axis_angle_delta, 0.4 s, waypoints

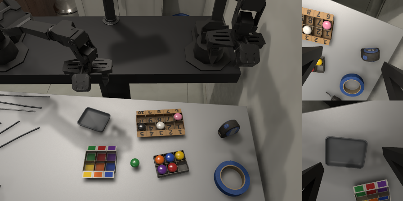R 348 10 174, -2 3 -100, -1 100 3, 66. L 372 419 299, -2 -6 -100, -2 100 -6, 66. Camera 865 195 805, -58 1 -82, 1 100 0

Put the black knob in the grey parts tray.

right position: -0.4 -0.8 -1.0; rotation: -0.84 0.54 -0.04 1.0
left position: 0.1 -0.3 -0.1; rotation: 0.11 -0.51 -0.85 0.8; gripper: 4.2
